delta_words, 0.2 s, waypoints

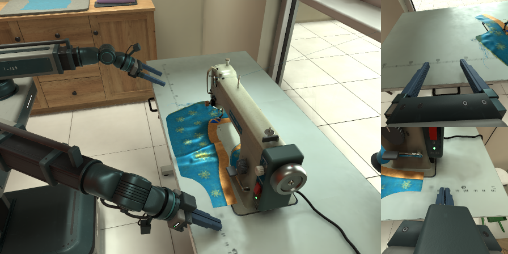R 62 620 402, 76 64 11, 14 0 -99, 1. L -128 597 1089, 82 55 19, 23 0 -97, 80. Camera 1407, 0 62 78, 100 0 0

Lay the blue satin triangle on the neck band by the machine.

R left 6 up 11 near 1 tipright 3 close 1 L right 0
